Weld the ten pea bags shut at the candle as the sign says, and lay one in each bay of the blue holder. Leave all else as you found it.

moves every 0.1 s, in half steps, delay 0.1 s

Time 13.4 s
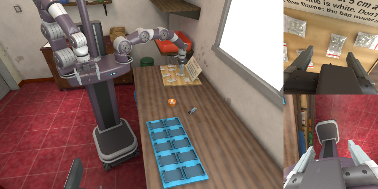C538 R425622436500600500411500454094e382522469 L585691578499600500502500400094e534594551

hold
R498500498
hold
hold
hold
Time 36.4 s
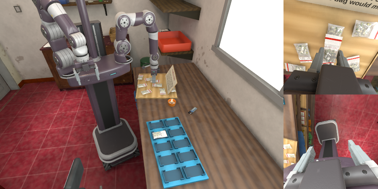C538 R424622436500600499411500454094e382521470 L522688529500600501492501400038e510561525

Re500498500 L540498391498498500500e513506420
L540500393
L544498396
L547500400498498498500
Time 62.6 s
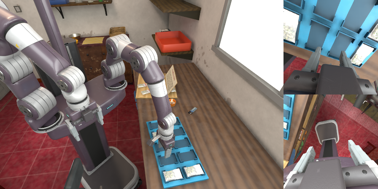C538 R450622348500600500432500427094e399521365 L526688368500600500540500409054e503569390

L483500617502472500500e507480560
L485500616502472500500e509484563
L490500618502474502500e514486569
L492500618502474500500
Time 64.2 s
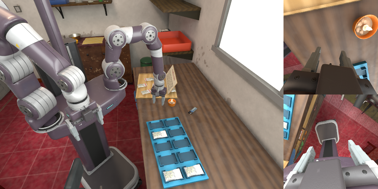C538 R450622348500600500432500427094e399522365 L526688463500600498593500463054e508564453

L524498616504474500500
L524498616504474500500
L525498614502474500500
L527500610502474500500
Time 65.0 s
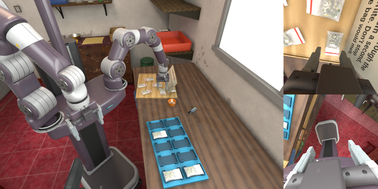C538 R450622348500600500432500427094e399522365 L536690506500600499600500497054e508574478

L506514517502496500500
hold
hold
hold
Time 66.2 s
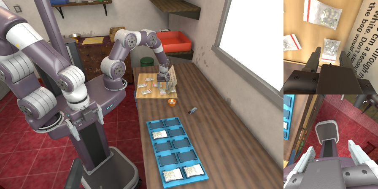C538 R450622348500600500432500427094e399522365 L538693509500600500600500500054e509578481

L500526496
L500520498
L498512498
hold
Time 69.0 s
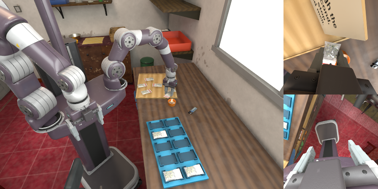C538 R450622348500600500432500427094e399522365 L547688485500600500583500444038e515572466

hold
L511498493
L522498483
L524498481
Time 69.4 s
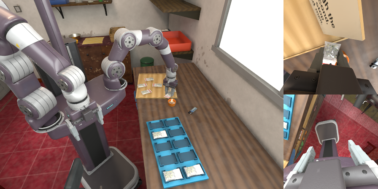C538 R450622348500600500432500427094e399522365 L549688484500600500583500444038e515572466

L520498484
L520498486500498498500
L520498486
L516498486
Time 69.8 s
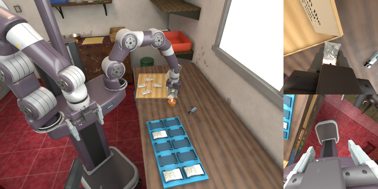C538 R450622348500600500432500427094e399522365 L554688481500600500583500445038e518573463

L516498486
L518498486
L521496488
L519498488
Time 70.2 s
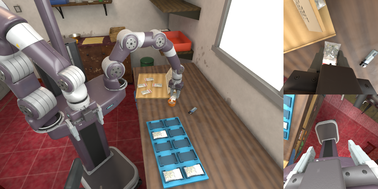C538 R450622348500600500432500427094e399522365 L558688478500600500583500445038e520574461

L518498486
L518498486
L518496484500502500500
L522496479500504500500
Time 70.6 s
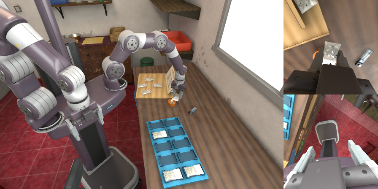C538 R450622348500600500432500427094e399522365 L562689476500600500583500445038e522576459

L525494471500508498500
L526496449500512498500
L526496427500516500500
L522498409498518500500
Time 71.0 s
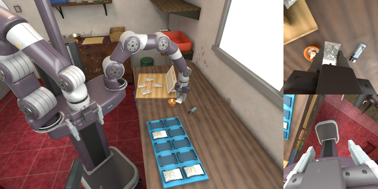C538 R450622348500600500432500427094e399522365 L568688467500600501580500439038e525576455

L514498398498520500500
L506498395498522500500
L500498393500522500500
L493498392500522498500
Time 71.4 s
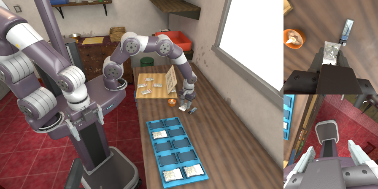C538 R450622348500600500432500427094e399522365 L570688446500600500570500428038e527576443

L491498392498522498500
L487498391498522500500
L486498393498520500500
L484498393498522500500
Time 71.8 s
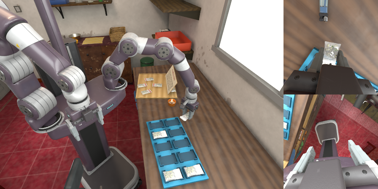C538 R450622348500600500432500427094e399522365 L569688424500600501558500418038e527575430

L484498393498522500500
L482498393498522500500
L482498395498522500500
L482498395498522500500
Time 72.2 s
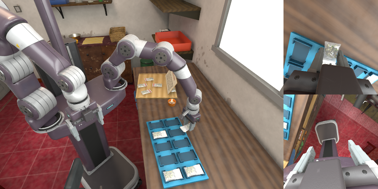C538 R450622348500600500432500427094e399522365 L566688402500600500544500410038e525576416

L480498396498520500500
L478498394498522500500
L478498398498522500500
L479502406500518500500
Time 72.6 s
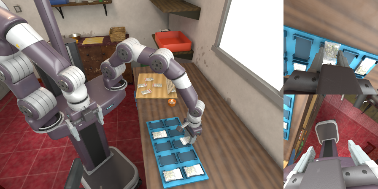C538 R450622348500600500432500427094e399522365 L562688380500600500529500404038e522578403

L483504419500516500500
L487508443498512498500
L492510463498508498500
L496508482498504500500
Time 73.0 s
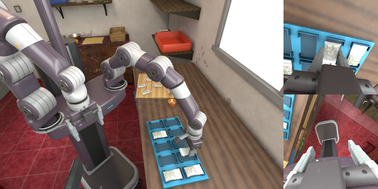C538 R450622347500600500432500427094e399522365 L559690365500600500519500402038e519582394

hold
hold
hold
hold
hold
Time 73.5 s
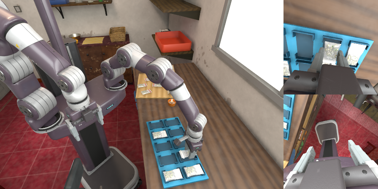C538 R450622348500600500432500427094e399522365 L559691363500600500518500402038e519584393

L496498502
hold
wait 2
L498512500
L500524500
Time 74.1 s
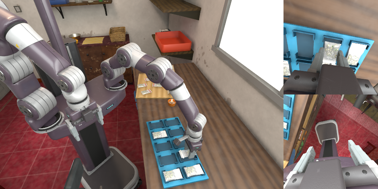C538 R450622348500600500432500427094e399522365 L558691364500600500518500402038e519584393

L500528500
L500522500500500500516
L498512500
hold
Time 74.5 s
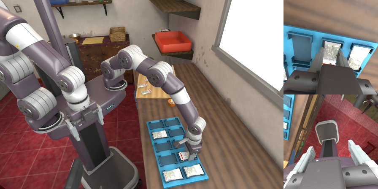C538 R450622348500600500432500427094e399522365 L559696363500600500518500402043e520588392

hold
L498494502
L498482502
L496466504
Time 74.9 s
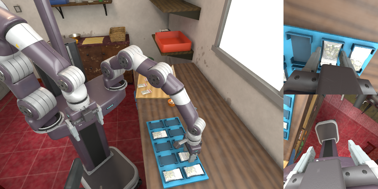C538 R450622348500600500432500427094e399522365 L558697364500600500518500402054e520588392

L490458521
L481462544
L470474572
L462488591
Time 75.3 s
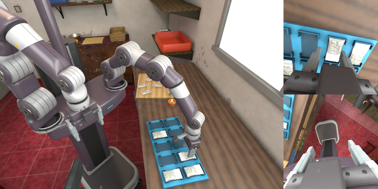C538 R450622348500600500432500427094e399522365 L557689368500600500518500402054e518580395

L459496601
L460498603502498500500
L458498604
L458500604
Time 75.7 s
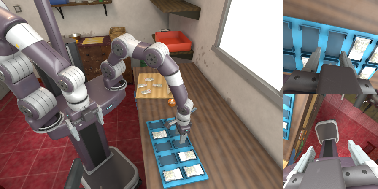C538 R450622348500600500432500427094e399522365 L549688388500600499519499402054e516571405

L456500606e489480560
L456500608e489482564
L458500606502498502500e491482563
L458498606e492486565
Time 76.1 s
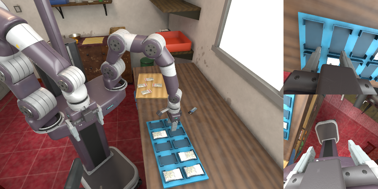C538 R450622348500600500432500427094e399522365 L541688409500600499519499402054e514566418

L456500608502498500500
L458500606
L458500606
L458500606
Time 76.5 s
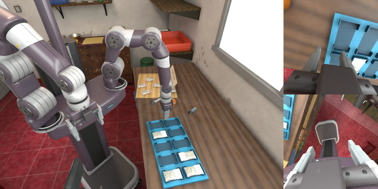C538 R450622348500600500432500427094e399521365 L532688431500600499520499402054e512563432

L458498606502498502500
L456498606
L458498608
L458500608e465502579
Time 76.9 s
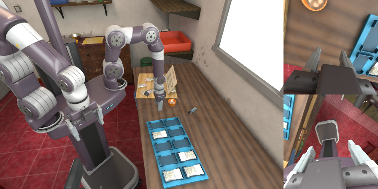C538 R450622348500600500432500427094e399521365 L524688453500600500521500402054e509562449

L458498606502498500500e460504575
L458498606e458504571
L458498608e460506569
Re498500500 L456500606e457510563
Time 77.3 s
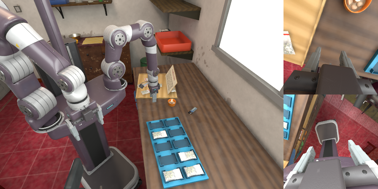C538 R450622348500600500432500427094e399522365 L516688474500600499522499402054e502563465

L456498608
L456498606502498502500
L456498606
L458498606
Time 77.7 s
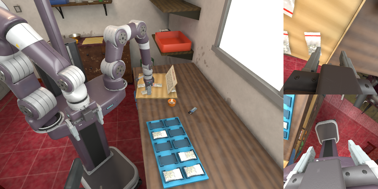C538 R450622348500600500432500427094e399522365 L507688496500600499522499403054e493565478

L458498606
L458500604
L463506593502498500500
L469512578
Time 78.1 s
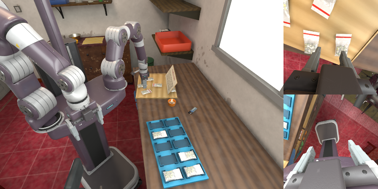C538 R450622348500600500432500427094e399522365 L498688518500600499523499403054e485569489

L478516555
L486518534
L494512515
L496504504
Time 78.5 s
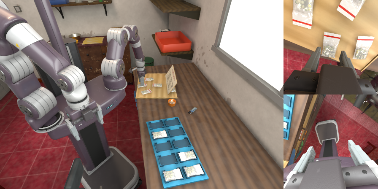C538 R450622348500600500432500427094e399522365 L494692530500600499524499403054e482575495

hold
hold
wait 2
L502498496
L504498496
